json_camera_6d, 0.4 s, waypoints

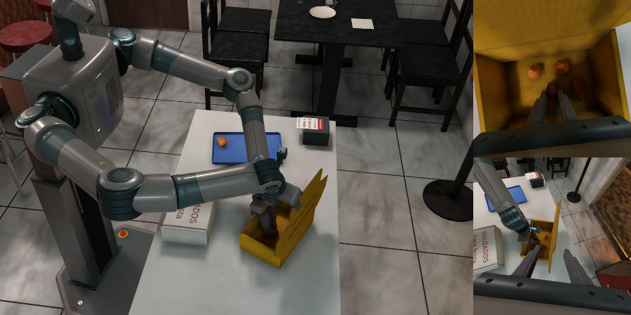R 144 127 1387, 29 33 90, 83 38 -40, 60. L 123 258 1723, 17 79 58, -55 57 -61, 27. Base. Camera 1371, 0 -74 -67
{"right": {"position": [0.144, 0.127, 1.387], "rotation": [0.470, -0.867, 0.163, 0.834, 0.377, -0.403], "gripper": 0.060}, "left": {"position": [0.123, 0.258, 1.723], "rotation": [0.816, 0.220, -0.534, -0.553, 0.565, -0.612], "gripper": 0.027}, "base": [0.000, 0.000, 0.000]}

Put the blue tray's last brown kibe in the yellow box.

{"right": {"position": [0.145, 0.127, 1.387], "rotation": [0.470, -0.867, 0.164, 0.834, 0.377, -0.403], "gripper": 0.060}, "left": {"position": [0.123, 0.256, 1.726], "rotation": [0.816, 0.219, -0.535, -0.553, 0.565, -0.613], "gripper": 0.026}, "base": [0.000, 0.000, 0.000]}
